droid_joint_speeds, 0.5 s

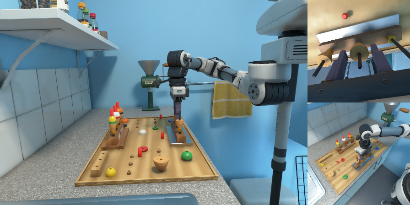R joints 68 101 -72 134 -70 95 -125, 566 6 97, 1 0 -100, 23 -97 1, 47. Torso joints 625. Base. Camera 494 776 299, 21 -96 -19, -98 -21 -3

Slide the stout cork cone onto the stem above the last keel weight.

[-0.25, 0.26, 0.22, -0.23, 0.31, 0.07, 0.14, 0.49, 0.000, 0.000, 0.000, 0.000]
